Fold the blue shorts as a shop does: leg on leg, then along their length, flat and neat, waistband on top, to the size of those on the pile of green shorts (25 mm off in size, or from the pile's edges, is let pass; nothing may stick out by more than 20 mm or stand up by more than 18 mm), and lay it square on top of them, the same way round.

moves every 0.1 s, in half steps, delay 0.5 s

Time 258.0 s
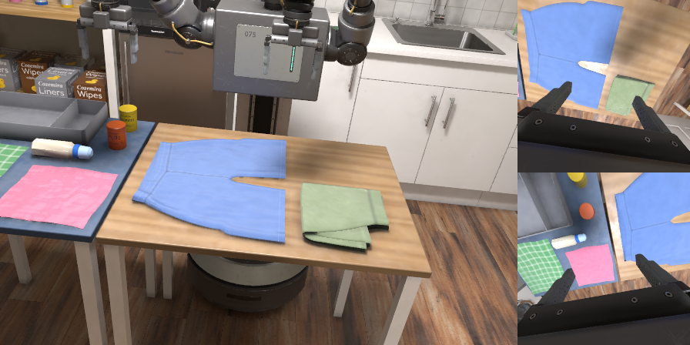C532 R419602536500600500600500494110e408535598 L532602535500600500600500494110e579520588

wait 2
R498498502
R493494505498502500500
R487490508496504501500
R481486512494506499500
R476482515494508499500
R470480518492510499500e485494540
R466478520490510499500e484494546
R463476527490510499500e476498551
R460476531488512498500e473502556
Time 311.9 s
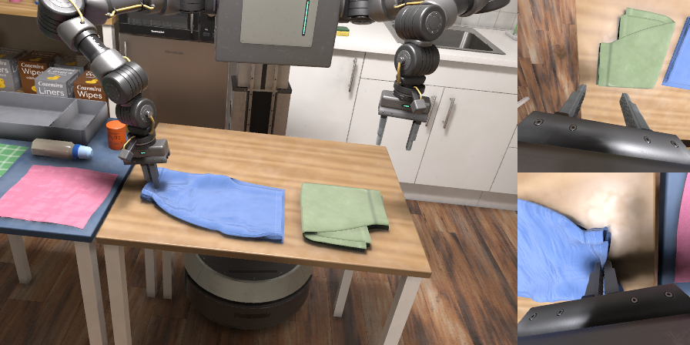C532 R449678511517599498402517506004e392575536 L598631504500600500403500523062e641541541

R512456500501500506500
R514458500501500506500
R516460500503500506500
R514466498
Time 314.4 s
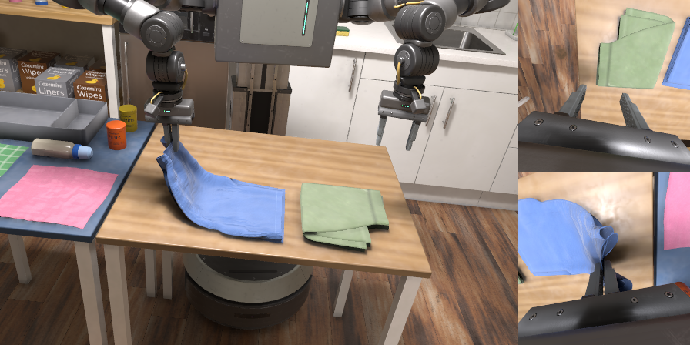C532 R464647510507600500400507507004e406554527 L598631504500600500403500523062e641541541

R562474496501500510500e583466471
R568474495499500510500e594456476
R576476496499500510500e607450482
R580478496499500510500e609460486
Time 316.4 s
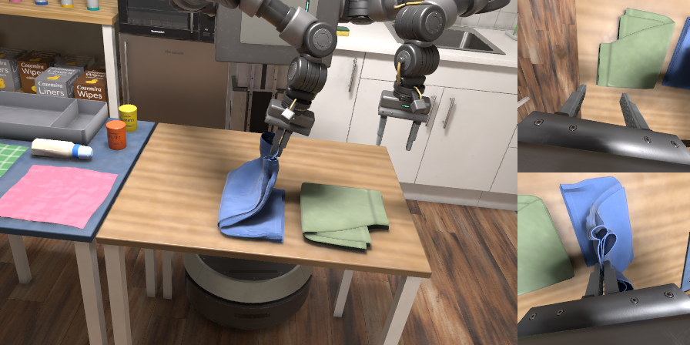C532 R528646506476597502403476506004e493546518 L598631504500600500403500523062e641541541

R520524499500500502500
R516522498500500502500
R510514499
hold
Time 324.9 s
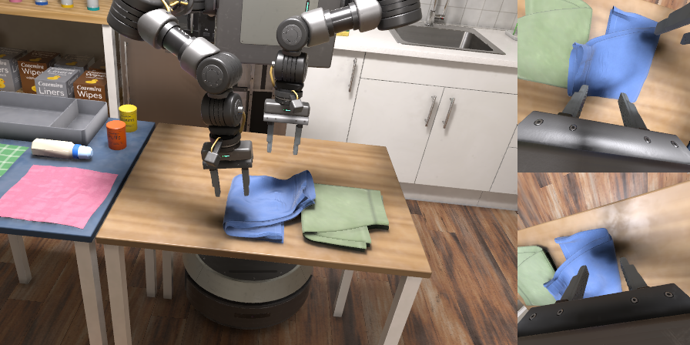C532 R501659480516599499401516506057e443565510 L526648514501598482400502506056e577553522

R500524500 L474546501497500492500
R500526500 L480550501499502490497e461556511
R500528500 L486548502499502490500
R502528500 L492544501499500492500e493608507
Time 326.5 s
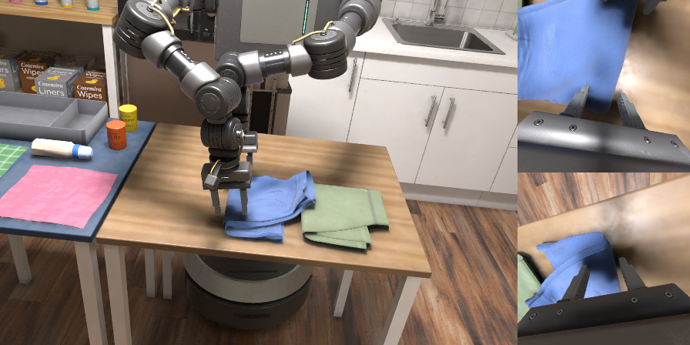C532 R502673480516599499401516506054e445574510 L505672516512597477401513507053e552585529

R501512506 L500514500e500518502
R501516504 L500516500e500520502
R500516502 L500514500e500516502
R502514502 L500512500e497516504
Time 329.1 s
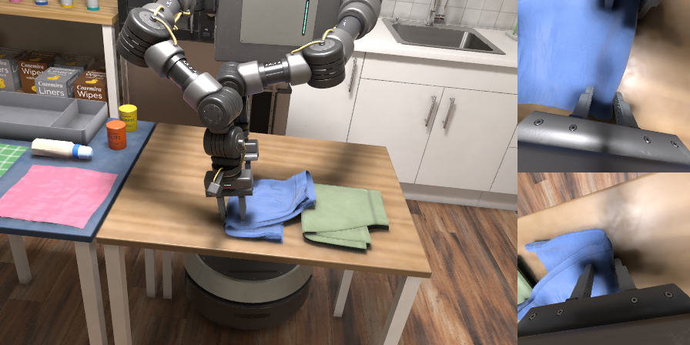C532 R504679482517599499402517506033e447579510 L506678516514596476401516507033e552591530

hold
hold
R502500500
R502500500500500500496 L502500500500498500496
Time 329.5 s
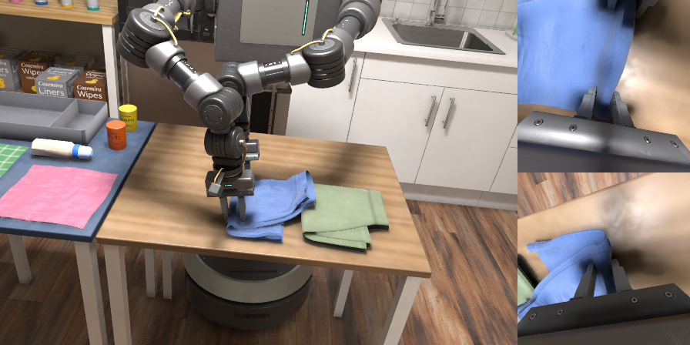C532 R505679482517598499402517506028e447579510 L507678516515596476402517507029e552590529

R504500499500500502500
R504500499500500502492 L504500499500500500496
R506500499 Le500488498
R506502499500500500495 L506500499500500500495
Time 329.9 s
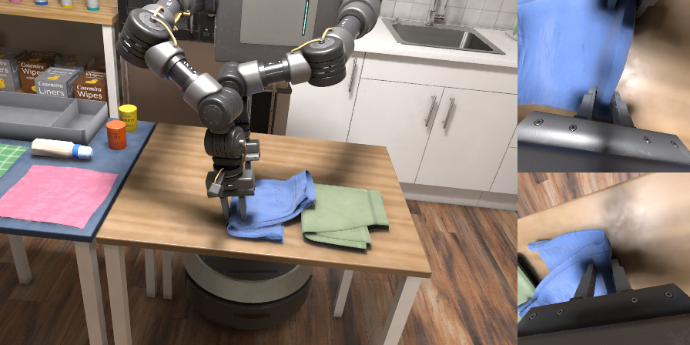C532 R505679482518598499402518506028e447579510 L507678516515596476402517507029e552589529

R506502499 L506500501e498488498
R506502501500500500495 L506502501502500500495e498490498
L504500499e498488498
R506502499 L506500499e498492498
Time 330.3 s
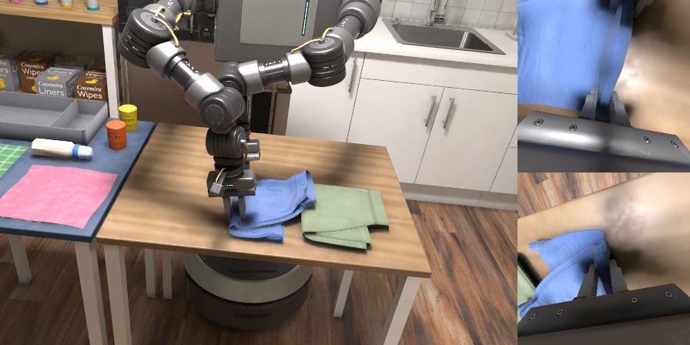C532 R505679482517598499402517506021e448579510 L508678516515596476402517506022e552589529

L504500499500500500500e502494498
Le500498500
hold
R500502500500500500494 L502500500500500500494
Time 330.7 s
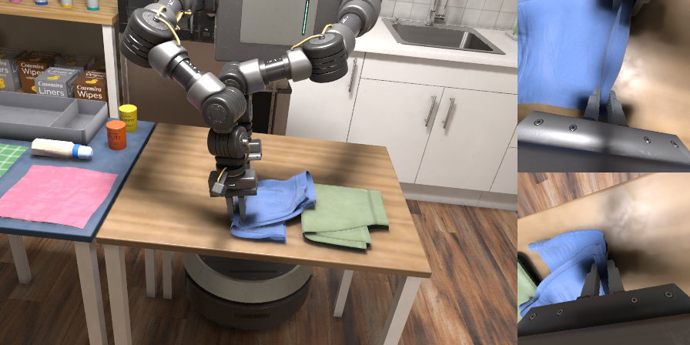C532 R507678482517598499402517506014e449579510 L509678516515596476402517506014e552586529

L502502500
R502502500500500500494
hold
hold
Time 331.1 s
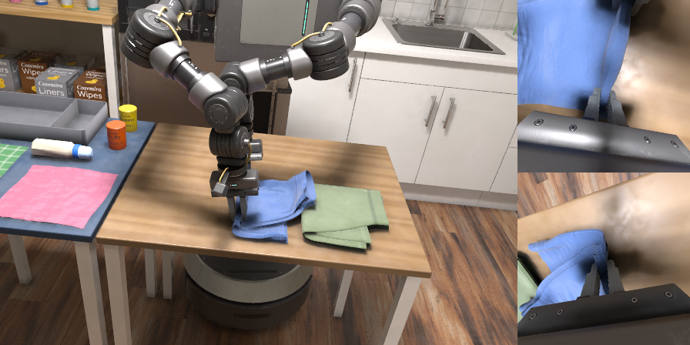C532 R507678482517598499402517506014e449579510 L509678516515596476402517506014e552585529

R500504500500500500495 L502502500500500500495
hold
hold
hold
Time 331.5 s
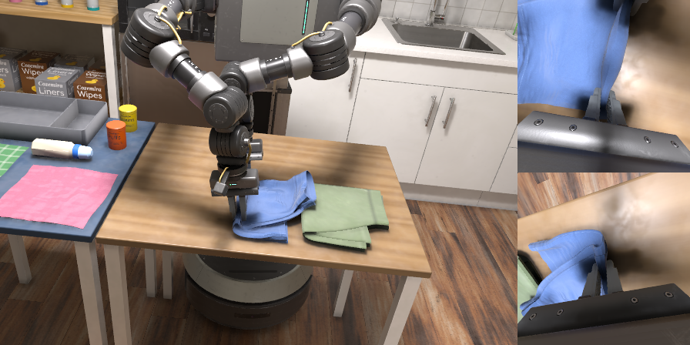C532 R507678482517598499402517506011e449579510 L509678516515596476402517506011e552585528

L500502500500500500496
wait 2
R500494500 L502490500
R502482500 L502478500e498478496
R502474498 L502472500e498466496
R502470498 L502470500e498468496
R502468500 L502466500e499462496
R504468501 L504466501e499462496
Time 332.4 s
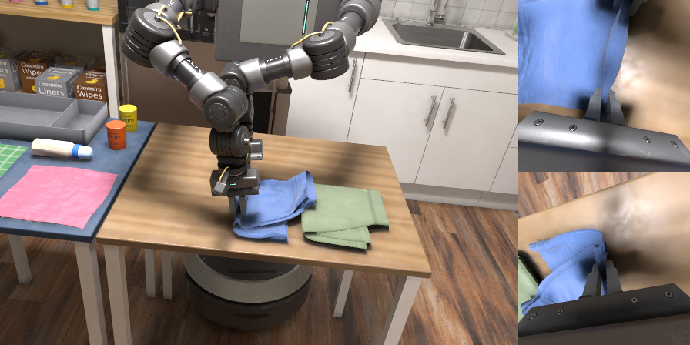C532 R507677482518598499402518506010e449578510 L510677516515596476402517506011e552585528

R506462499 L504464501502500498500e498466498
R508460499500500498500 L506462501
R508456499499500496500e492470501 L508456501499500496500e500456500
R510454501499500496500e494464501 L510454499499500496500e498448502
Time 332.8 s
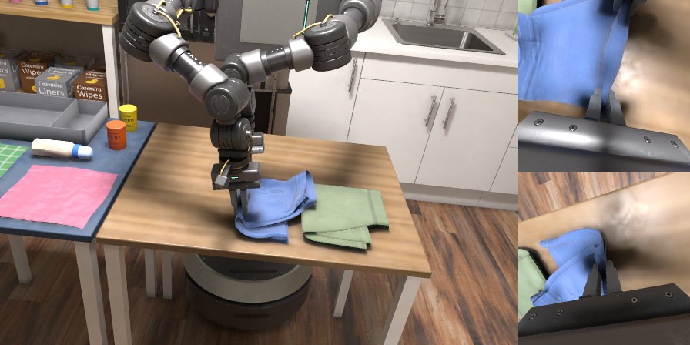C532 R508672482517598499402517506010e448574509 L510671516515596476402517506011e552577527

R512448500499500496500 L512450500499500494500e499438504
R514448500499500494500 L516448500499500494500e499438506
R518446500501500494500 L520446499501500494500e497432510
R524442497501500492500 L524442499501500492500e502428512
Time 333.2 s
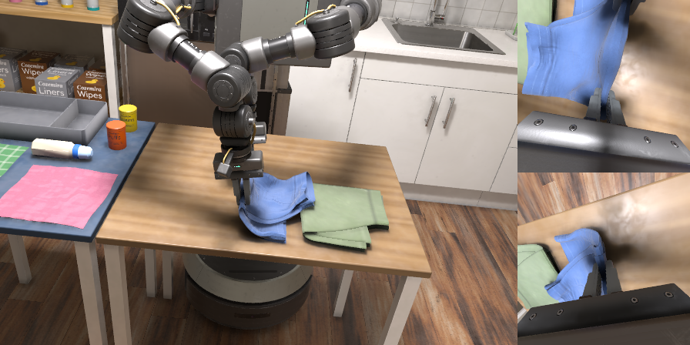C532 R509664482519598499402519506010e447569509 L511663516517596476402518506011e553570527

R530440496499500492500 L530440498501500490500e502426516
R536436497499500490500 L536436497499500490500e506426517
R544436498498500488500 L542436499499500490500e509424521
R548438496498500488500 L548438498500500488500e513426523
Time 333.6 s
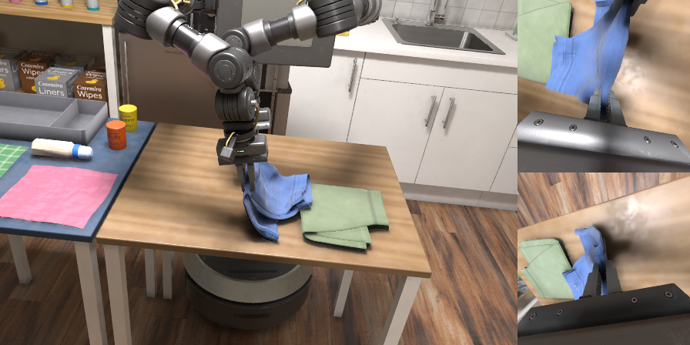C532 R512653482523597499403523506010e446562510 L514652516520595476403522506011e552556528

R554440495498500488500 L554440495500498488500e515432522
R558442495500500488500 L558442495500498488500e519436522
R564444496500500488500 L564446496500500486500e521438524
R570446495498500486500 L570448495498500486500e529446519
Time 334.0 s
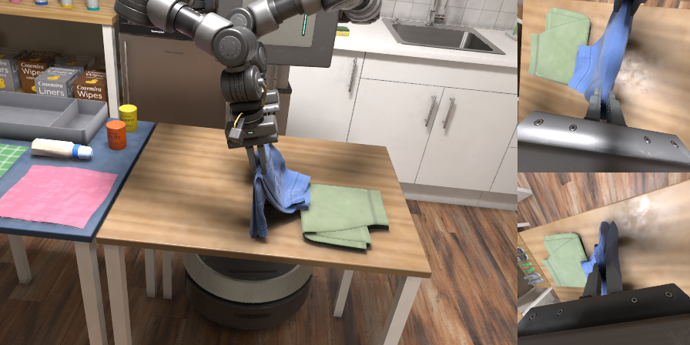C532 R519640481529596498405529506010e447556511 L522639515527593475405529506011e553541532

R574452495498500486500 L572452497498500486500e536458512
R576458494498500486500 L576458496500500486500e537462509
R578468494498500486500 L578468494500500486500e527458519
R578474494498500486500 L576476494500500486500e519462520
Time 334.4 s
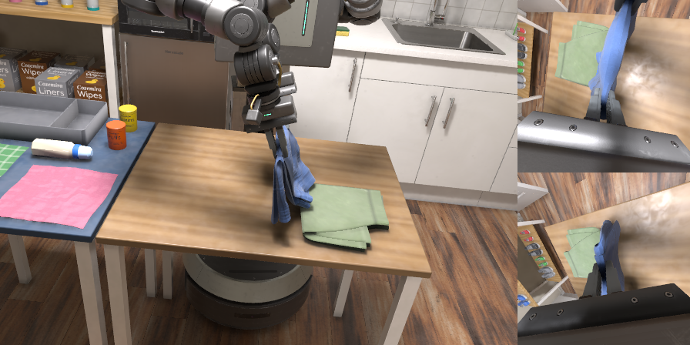C532 R531627480537593498407537506010e452551511 L534627514535590475408538506011e557527537

R578482496498500486500 L576480494498500486500e522474513
R576484494498500486500 L576484496498500486500e527484505
R576488494498500486500 L576488494498500486500
R574490495498500486500 L574488495500498486500
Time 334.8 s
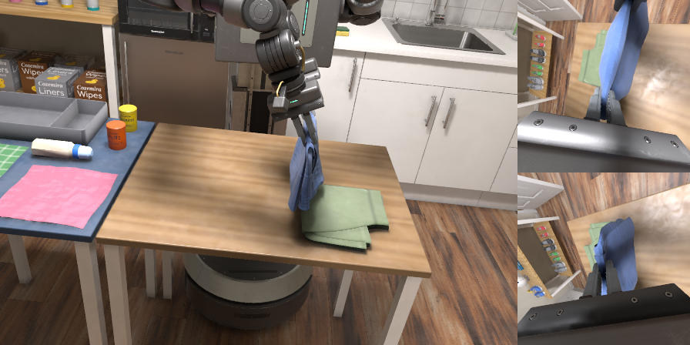C532 R547619479546589497411546505009e461549511 L549619513543586475411546506011e564518540

R568492495498502486496 L568492495500498486500
R564492496498502486500 L564494496498500488492
R560494496500500488500 L560496498498500488500
R558498497499500490500 L556496499499500490497
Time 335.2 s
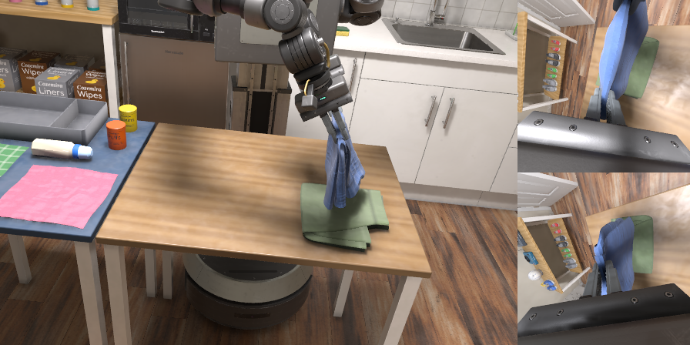C532 R563615478554584497416555505009e471551511 L566615512552581474417555505011e570514541

R554500497499500490500 L554498497501500490500
R550500496499500492500 L550500498499500492496e516500498
R544500496499500492500 L544500498499500492500
R540500499499502492500 L540500499499500492500
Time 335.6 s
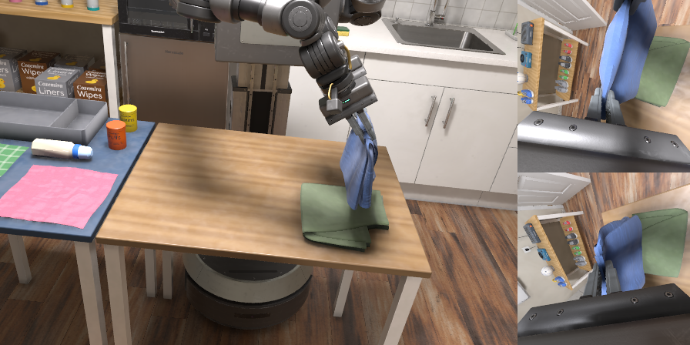C532 R577614477562578496422562505009e481555512 L579614511559576474422562505009e575514540

R536500497499502492500 L536500499499500494500
R536500497499500494500 L536502499499500494500
R534502498499500494500 L534502498499500494500
R532502498499500494500 L530502500501500494500
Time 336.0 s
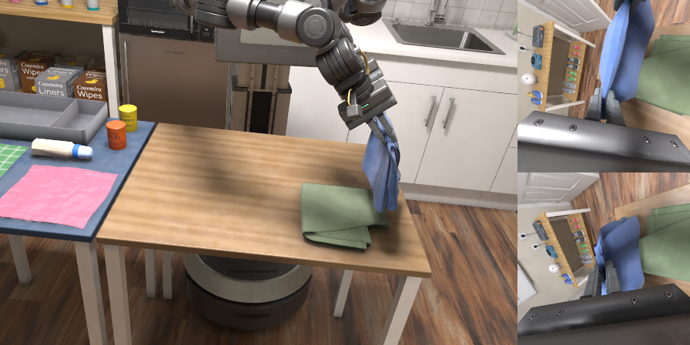C532 R588614476566575496425566504009e489558514 L590614510563573473426567505009e579514539

R528502498 L528502498
R524500499499500496500 L526502499499500496500
R516500500 L516500500
hold
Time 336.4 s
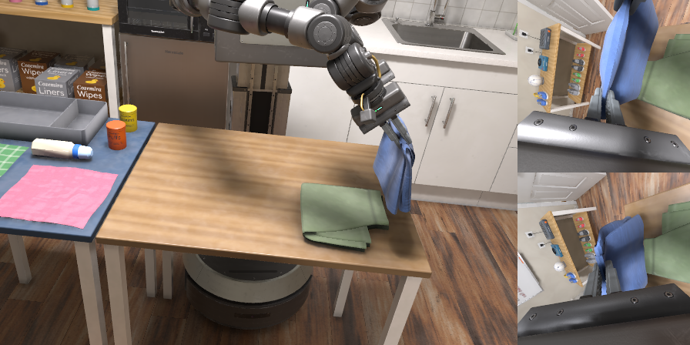C532 R596614475570571496429570505009e496561517 L598615510566570473429570504009e582515538

L498498502
hold
hold
hold
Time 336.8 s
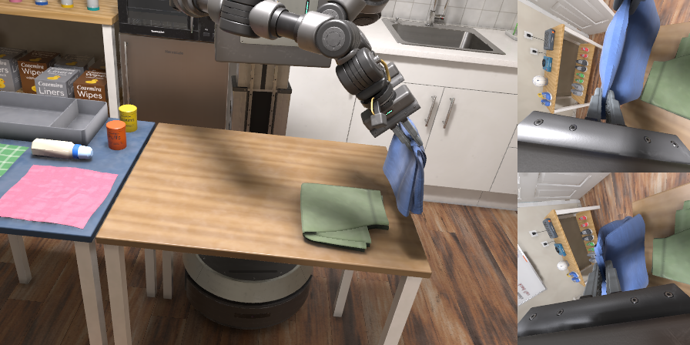C532 R601615475572570496430572504009e501562519 L603615509568568473430572505009e585516537

hold
hold
hold
hold
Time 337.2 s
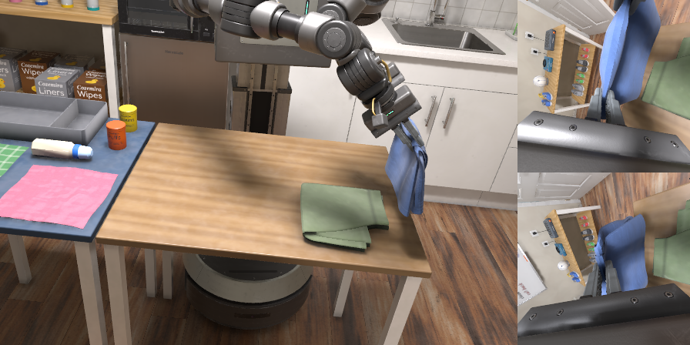C532 R601615475572570496431572504009e501562519 L603615509568568473430572504009e585516537

hold
hold
hold
hold
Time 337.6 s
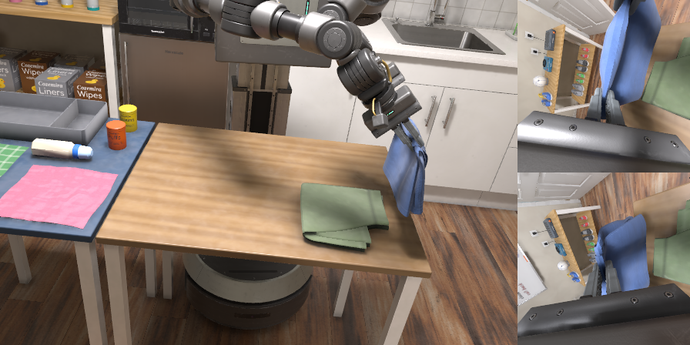C532 R601615475572570496431572504009e501562519 L603615509568568473430572504009e585516537

hold
hold
hold
hold
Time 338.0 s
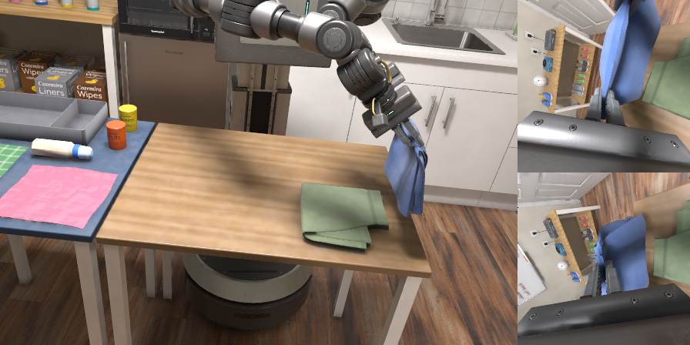C532 R601615475572570496431572504009e501562519 L603615509568568473430572504009e585516537

hold
hold
hold
hold
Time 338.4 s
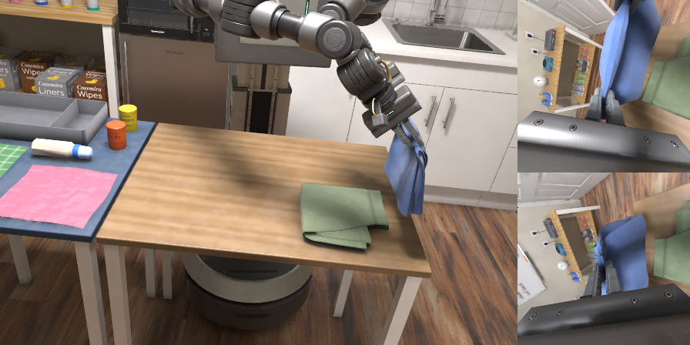C532 R601615475572570496431572504009e501562519 L603615509568568473430572504009e585516537

R496506501 L496504501
R494512501 L492512501
R492516501 L490516501
R490516501 L490516501
R488516502 L490516501
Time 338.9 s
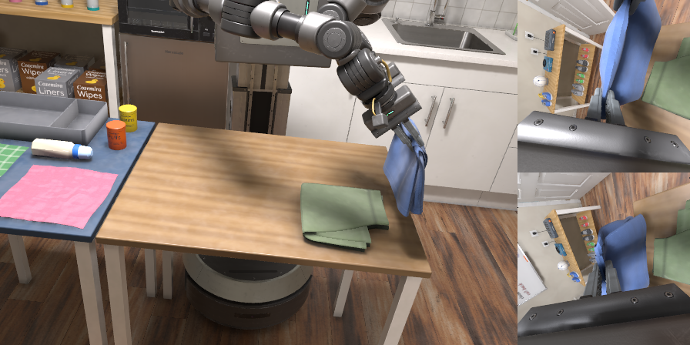C532 R601615475572570496431572504009e501562519 L603615509568568473430572504009e585516537

R488516502 L488518502
R488518502 L488520502
R488522502 L486522502
R486524500 L486522502e477516493
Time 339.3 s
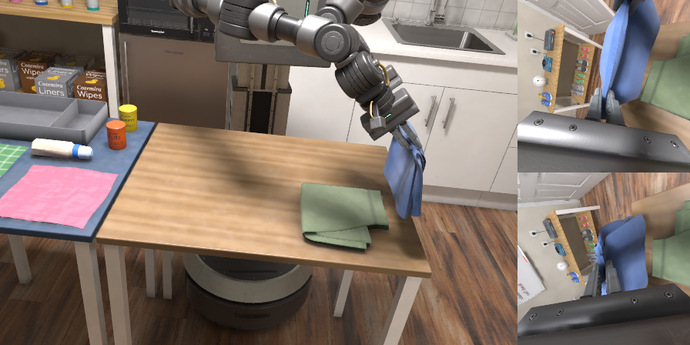C532 R600618475572570496430572504009e499564518 L602618509568568473430572505009e583519536

R484526500 L484526502
R482528502 L482528502
R482532500 L482532502
R482536500 L482536502
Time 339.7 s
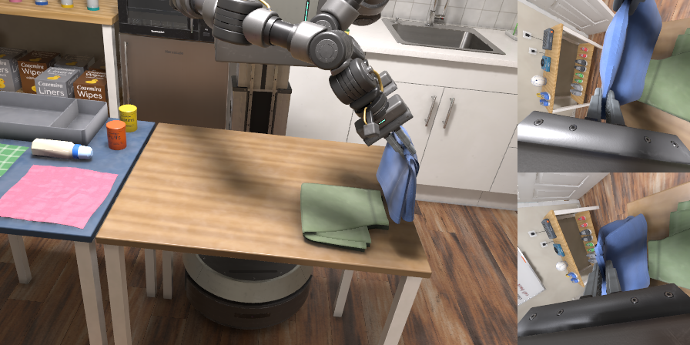C532 R597622476572570496431572504009e496567516 L599622510568568473430572504009e580523533

R482536500 L482536502
R478538503 L478536503
R474534501 L474534503
R466532502500500502500 L468530502500500502500
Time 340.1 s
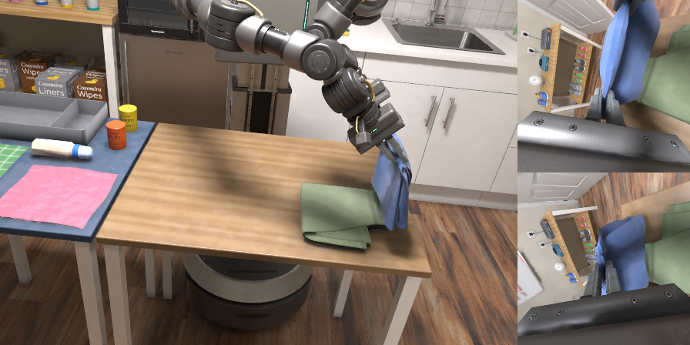C532 R594628476572570496431572504009e492571514 L596628510568568473430572504009e575528531

R462528503501500504500 L462528503501500504500
R456524504501500506500 L456526504501500506500
R454524504501500506500 L452524504501500506500
R452526502501500506500 L452524504501500506500
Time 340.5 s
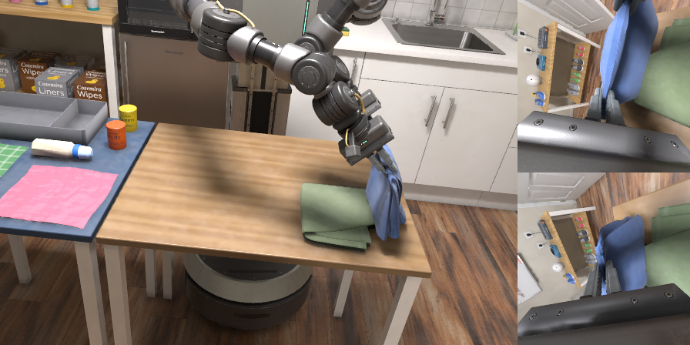C532 R590635476572570496431572504009e487576513 L592635510568568473430572504009e570535529

R454528504501500506500 L454528504501500506500
R460530503499500506500e471502496 L460532503499500506500
R464532503499500506500 L464534503499500506500
R466534502501500506500 L466534504501500506500
